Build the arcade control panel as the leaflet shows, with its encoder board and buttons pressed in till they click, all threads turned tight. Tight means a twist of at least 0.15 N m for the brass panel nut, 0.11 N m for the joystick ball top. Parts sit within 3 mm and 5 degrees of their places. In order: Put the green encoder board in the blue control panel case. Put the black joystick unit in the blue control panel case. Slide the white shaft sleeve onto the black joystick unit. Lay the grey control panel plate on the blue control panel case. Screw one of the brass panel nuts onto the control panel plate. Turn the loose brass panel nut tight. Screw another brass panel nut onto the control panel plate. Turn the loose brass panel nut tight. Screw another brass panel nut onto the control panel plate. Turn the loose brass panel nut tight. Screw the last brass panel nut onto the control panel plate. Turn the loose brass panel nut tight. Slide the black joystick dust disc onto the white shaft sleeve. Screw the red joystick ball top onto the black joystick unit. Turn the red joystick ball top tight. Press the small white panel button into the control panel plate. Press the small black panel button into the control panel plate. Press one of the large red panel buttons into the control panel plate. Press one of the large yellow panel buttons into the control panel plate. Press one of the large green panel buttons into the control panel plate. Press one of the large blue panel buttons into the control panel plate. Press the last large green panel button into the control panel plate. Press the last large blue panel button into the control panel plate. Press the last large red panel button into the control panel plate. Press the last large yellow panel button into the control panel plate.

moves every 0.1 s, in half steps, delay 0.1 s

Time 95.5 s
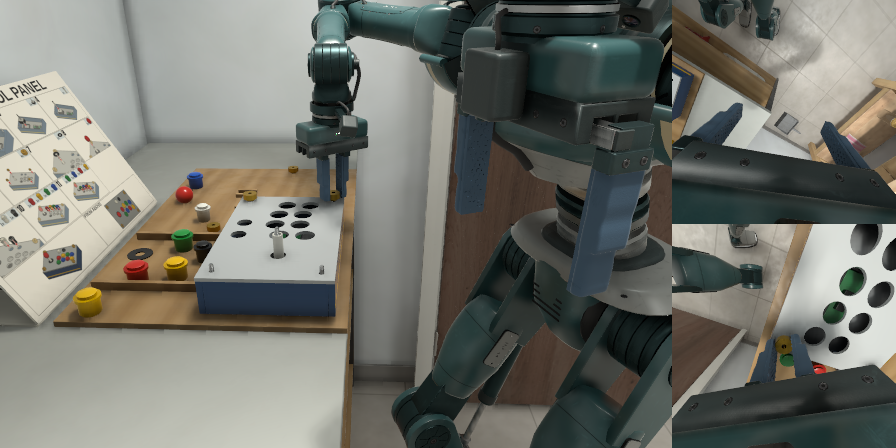C525 R499582454500600500406500467021e504513528 L530538327500600501532501405110e589509286

R500502500500604500500
R500502500500606500500
R500502500500604500500e499498497
R500502500500604500500
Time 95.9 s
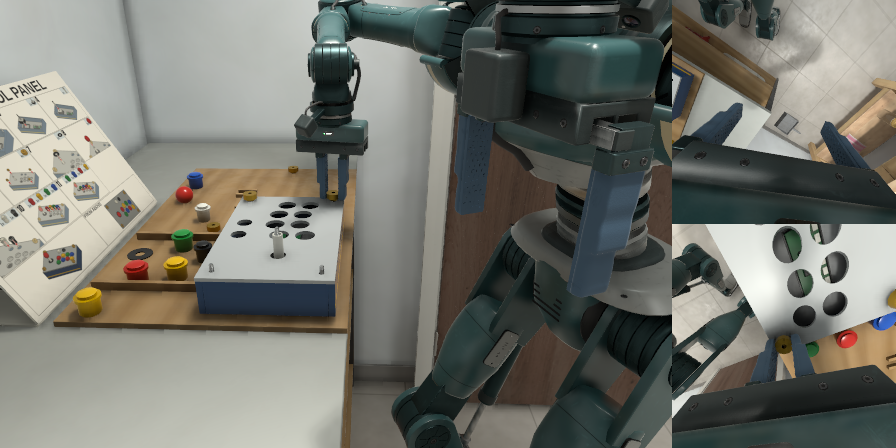C525 R499582454500600500410500543021e504513528 L530538327500600501532501405110e589509286

R500502500500604500500
R500502500500606500500
R500502500500604500500e499498497
R500502500500604500500
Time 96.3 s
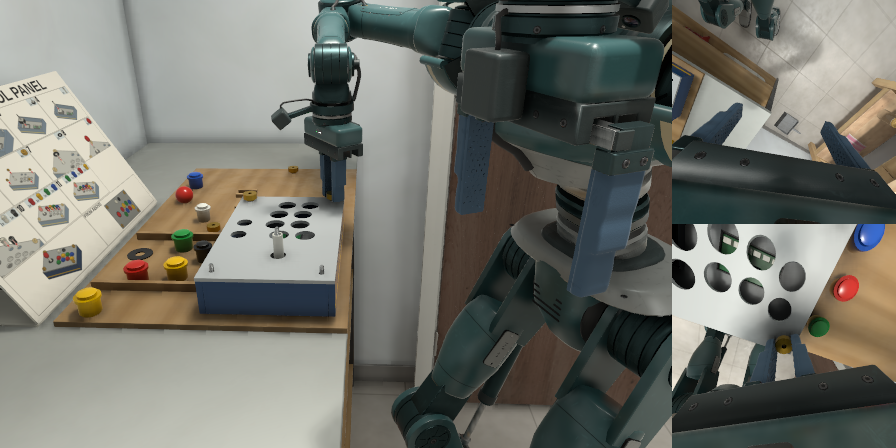C525 R499582454500600500465500594021e504513528 L530538327500600501532501405110e589509286

R500502500500606500500
R500502500500604500500
R500502500500604500500
R500502500500606500500e499500497
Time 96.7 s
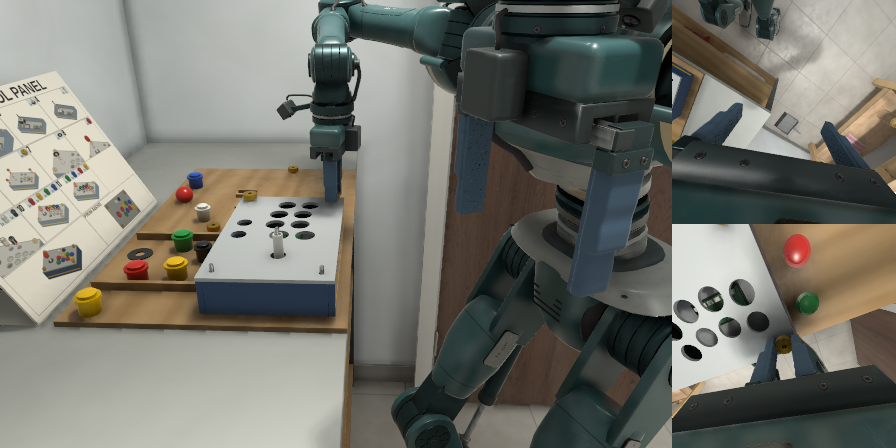C525 R499582454500600500541500591021e504514528 L530538327500600501532501405110e589509286

R500502500500606500500
R500502500500596500510
R500502500500560500508
R500502500500522500500
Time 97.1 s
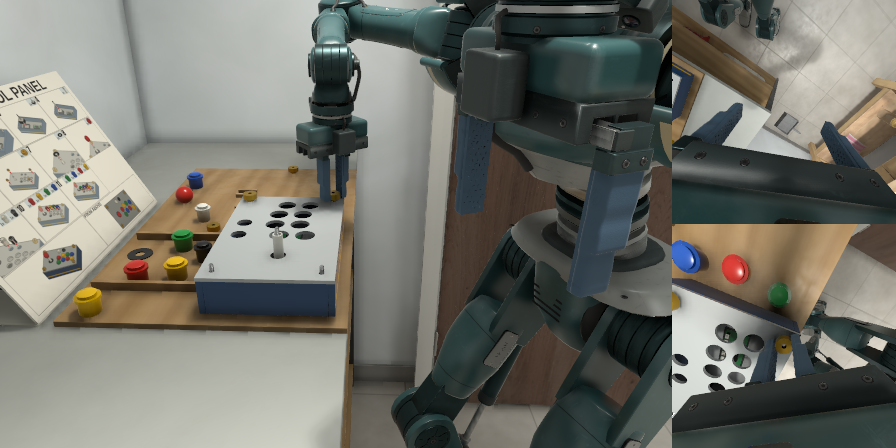C525 R499582454500600500591500542026e504514528 L530538327500600501532501405110e589509286

R499500502500504500500
R499500502500492500500
R500500500500454500500e499494497
R500500500500412500500
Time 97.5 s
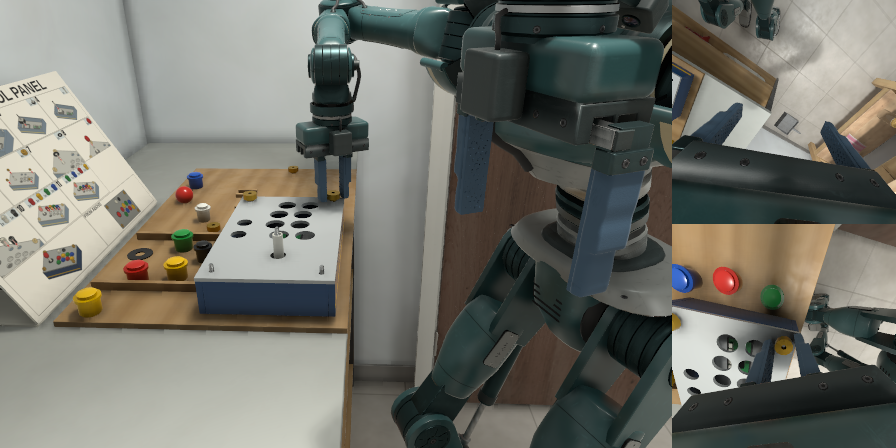C525 R499582455500600500590500544029e504514528 L530538327500600501532501405110e589509286

R500500500500392500500
R500500500500388500500e499498497
R500500500500388500500
R500500500500386500500
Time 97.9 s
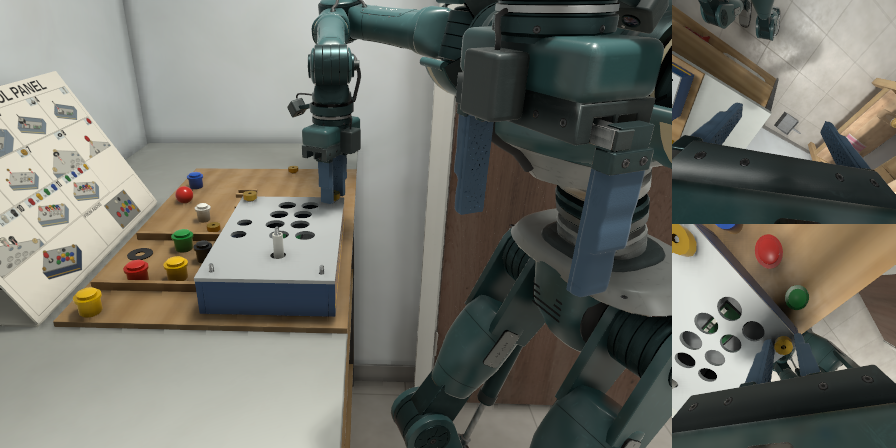C525 R499582455500600501532499595029e504513528 L530538327500600501532501405110e589509286

R500500500500388500500e499494497
R500500500500388500500
R500498500500388500500
R500500500500388500500
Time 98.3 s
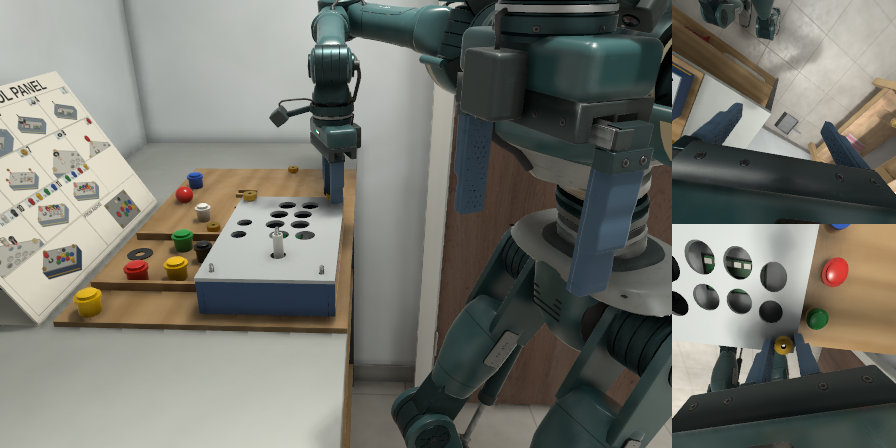C525 R499582455500600501451499587029e503513528 L530538327500600501532501405110e589509286

R500500500500386500500e500496500
R500500500500386500500
R501500498498388499500
R500500500498388499500e503496499
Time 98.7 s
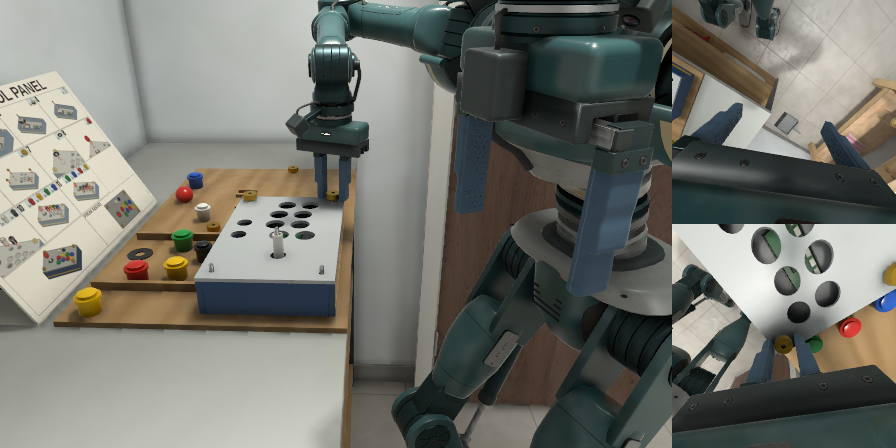C525 R499582454500600500402500522029e504513528 L530538327500600501532501405110e589509286

R500500500500388500500
R500500500500386500500
R500500500500388500500
R500500500500388500500e499494502
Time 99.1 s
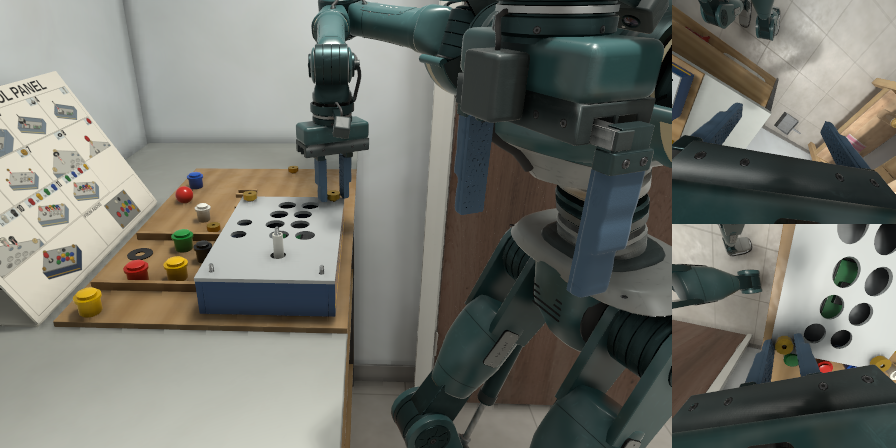C525 R499582454500600500418500442029e504513528 L530538327500600501532501405110e589509286

R500500500500388500500
R500500500500388500500
R500502500500388500500
R500500500500388500500e498494495
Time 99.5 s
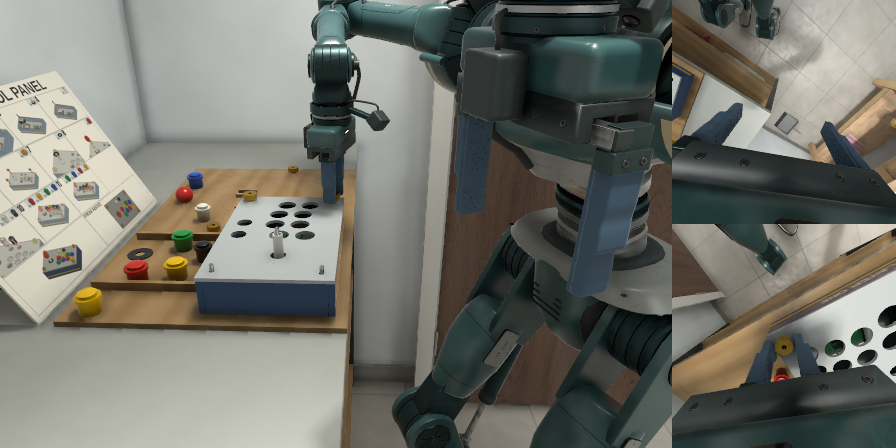C525 R499582454500600500488500401029e503512528 L530538327500600501532501405110e589508286

R500500500500388500500
R500498500500386500500
R500500500500386500500
R500500500500396500500e498494499
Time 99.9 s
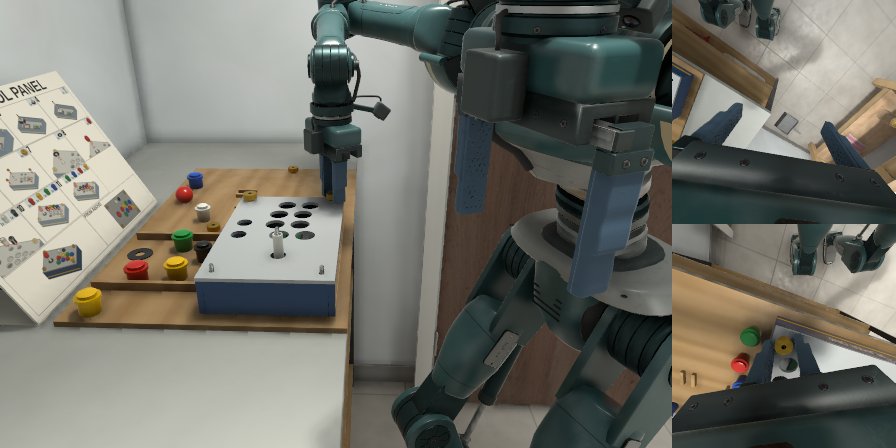C525 R499582454500600500566500425029e503512528 L530538327500600501532501405110e589509286

R500500500500434500500
hold
R500502500500496500500
hold
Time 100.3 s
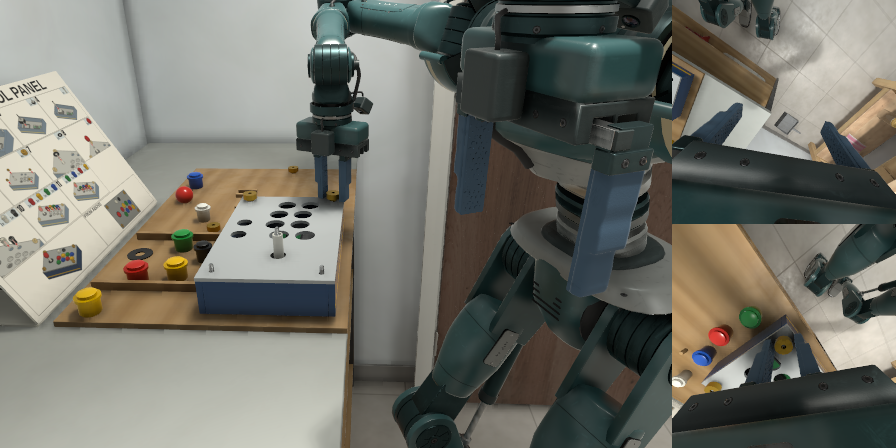C525 R499582454500600500590500456029e503511528 L530538327500600501532501405110e589508286

hold
R500500500500500500484
hold
hold
hold
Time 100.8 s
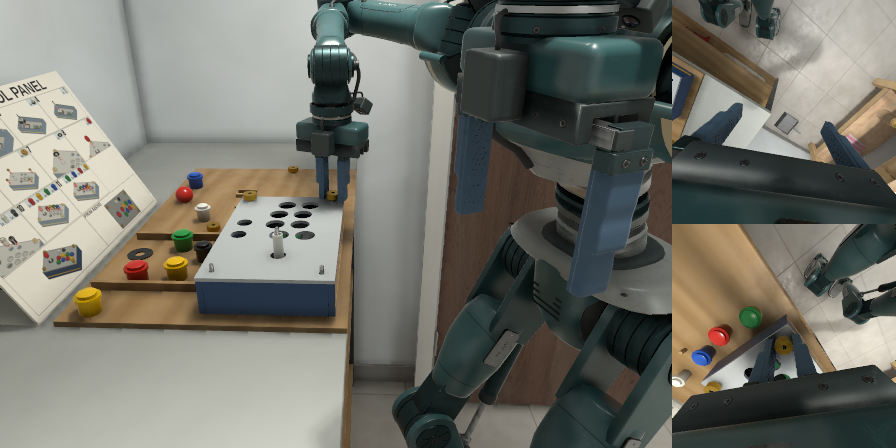C525 R499582454500600500590500457022e503511528 L530538327500600501532501405110e589508286

R500500500500508500500
R500500500500544500500
R500498500500582500500
R500498500500600500500
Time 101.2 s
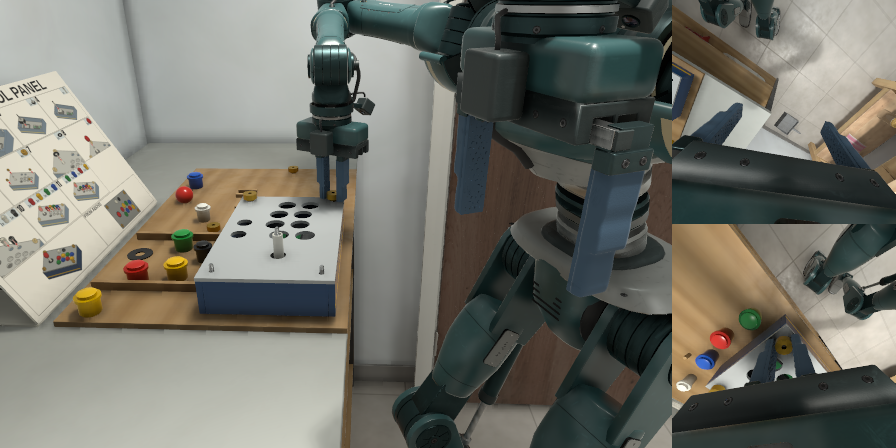C525 R499582454500600500578500438022e503512528 L530538327500600501532501405110e589508286

R500498500500604500500e501496498
R500498500500604500500
R500498500502606501500
R500498500500606500500
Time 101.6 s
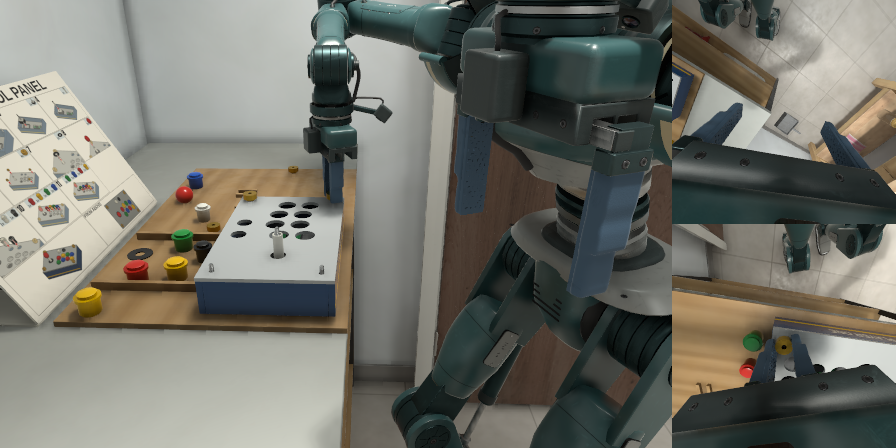C525 R499583454500600500513500401022e503512528 L530538327500600501532501405110e589509286

R500498500500604500500
R500498500500604500500e501496503
R500498500500604500500
R500498500500604500500
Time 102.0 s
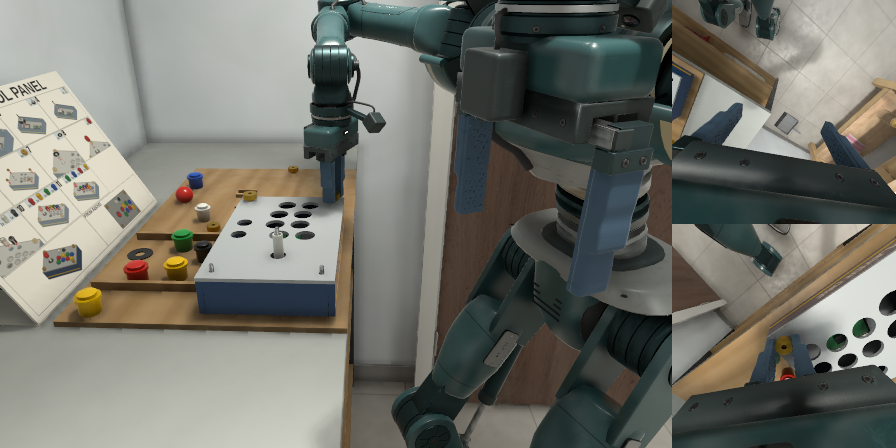C525 R499583454500600500440500420022e503512528 L530538327500600501532501405110e589508286

R500498500500604500500
R500498500500606500500e501498503
R500498500500606500500
R500498500500604500500
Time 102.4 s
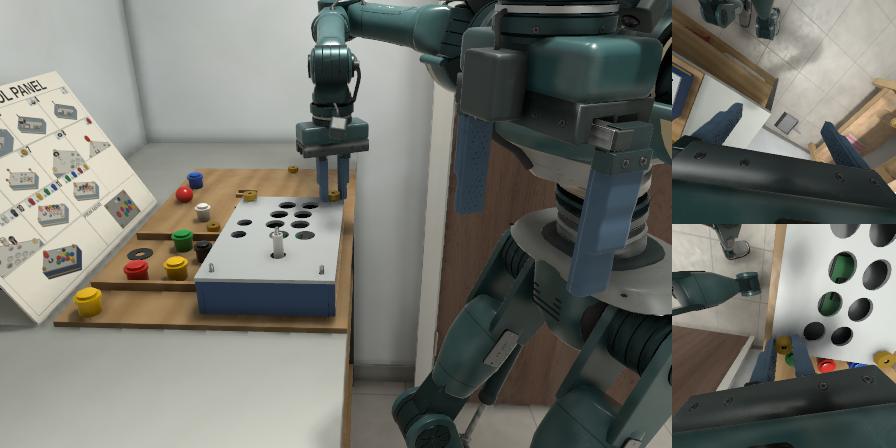C525 R499583454500600500401500486022e503512528 L530538327500600501532501405110e589508286

R500498500500604500500
R500498500500606500500e501498503
R500498500500606500500
R500498500500604500500
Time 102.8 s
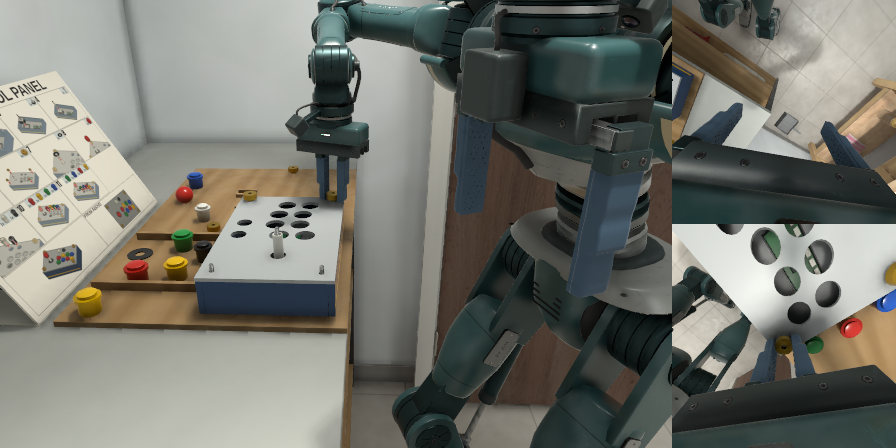C525 R499583454500600500420500560022e503513528 L530538327500600501532501405110e589508286

R500498500500604500500
R500498500500604500500e500496500
R500498500500604500500
R500498500500604500500
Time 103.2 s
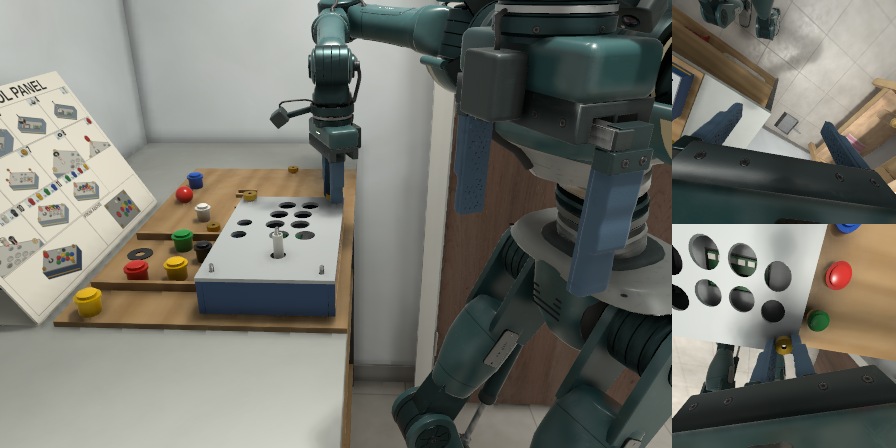C525 R499583454500600500484500599022e503513528 L530538327500600501532501405110e589509286

R500498500500604500500
R500498500500604500500e500498500
R500498500500604500500
R500498500500606500500
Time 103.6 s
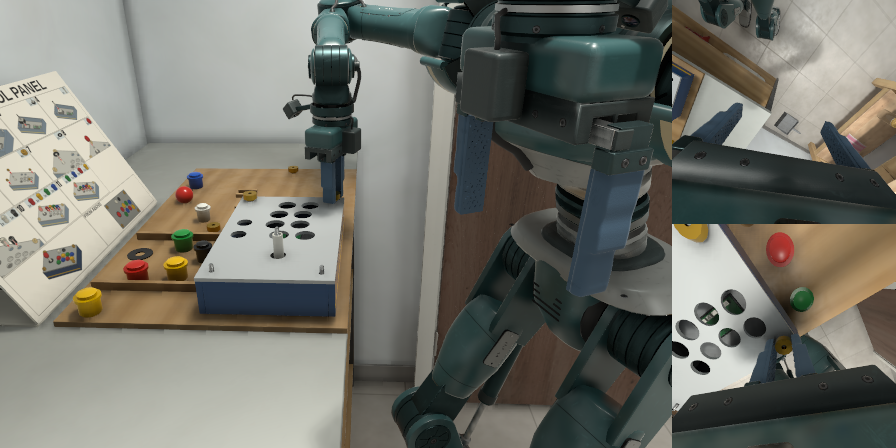C525 R499583454500600500558500582022e503513528 L530538327500600501532501405110e589509286

R500498500500598500510
R500498500500562500507
hold
hold
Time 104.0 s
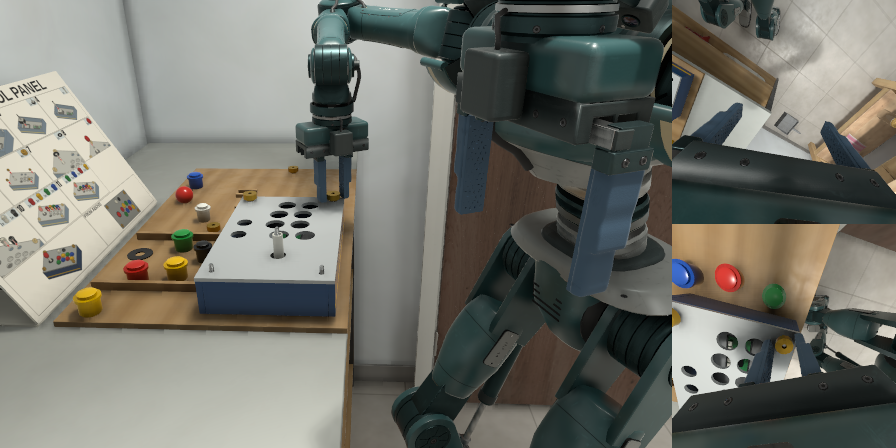C525 R499582454500600500593500538029e503514528 L530538327500600501532501405110e589509286

R500500500500492500500
R500500500500454500500e499492497
R502500501500412500500
R500500500500392500500
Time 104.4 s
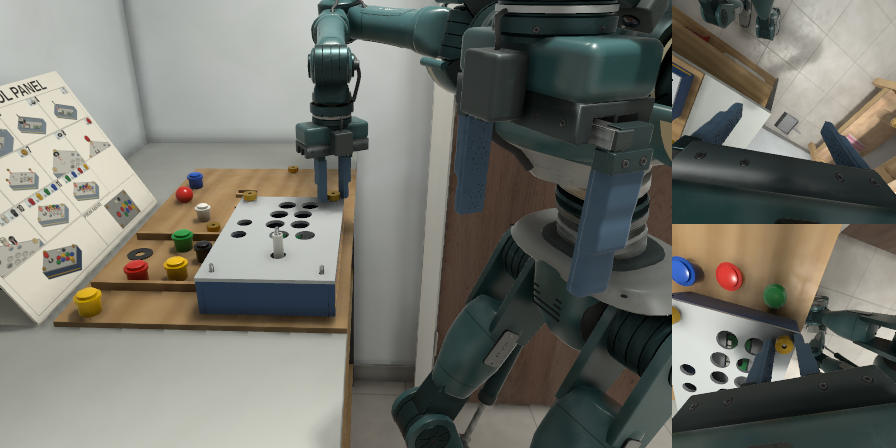C525 R499582454500600500582500558029e503513528 L530538327500600501532501405110e589509286

R500500500500388500500
R500500500500388500500e500496500
R500500500500386500500
R500500500500386500500
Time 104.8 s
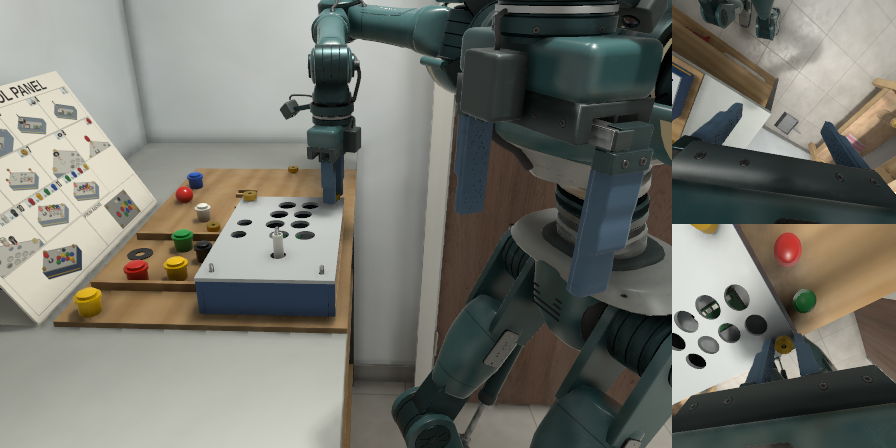C525 R499582454500600500512500599029e503513528 L530538327500600501532501405110e589508286

R500500500500388500500e500496500
R500500500500388500500
R500500500500388500500
R500500500500388500500
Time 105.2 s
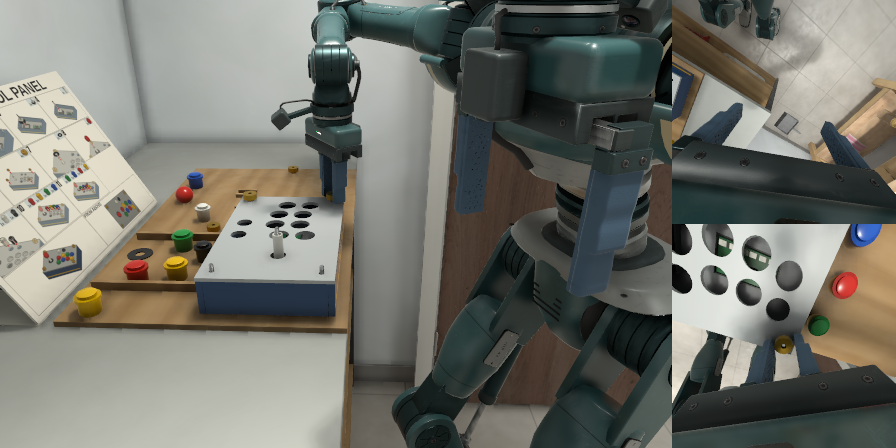C525 R499582454500600500434500575029e503513528 L530538327500600501532501405110e589508286

R500500500500388500500e500494500
R500500500500388500500
R500498500500386500500
R500500500501388498500
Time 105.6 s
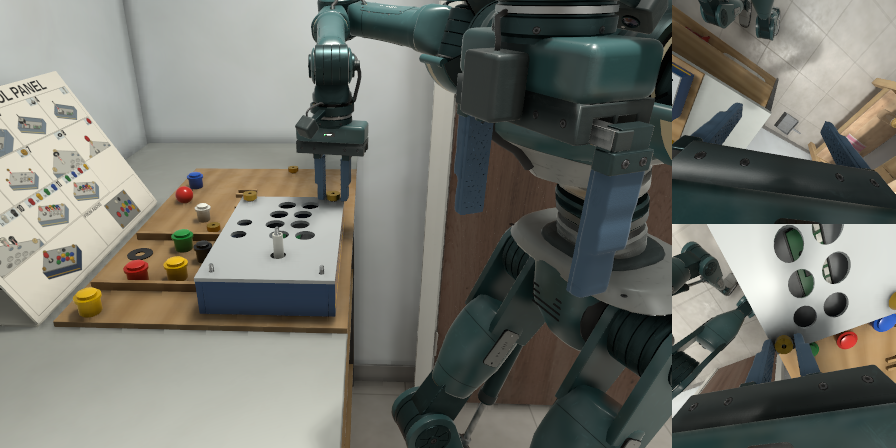C525 R499582454500600500400500502029e503513528 L530538327500600501532501405110e589508286

R500500500501388498500e498494499
R500500500498388499500
R500500500498386499500
R500500500500388500500e499496502
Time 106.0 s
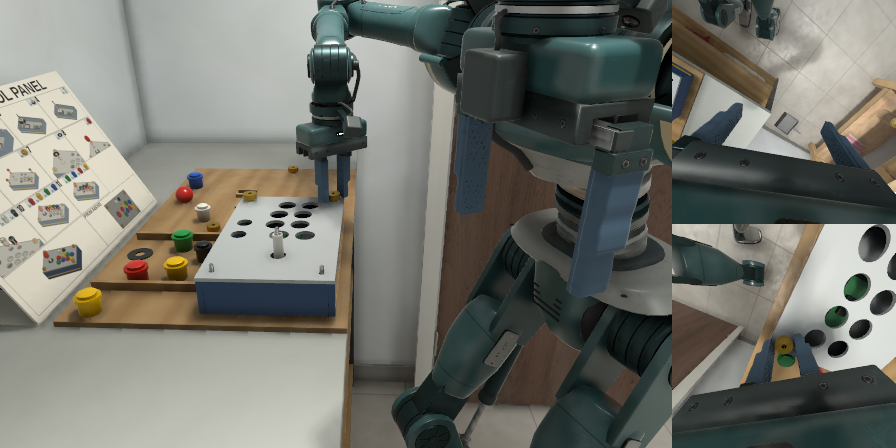C525 R499582454501600500432500427029e504512528 L530538327500600501532501405110e589509286

R500500500500388500500
R500500500500386500500
R500500500500386500500e498496495
R500500500500388500500
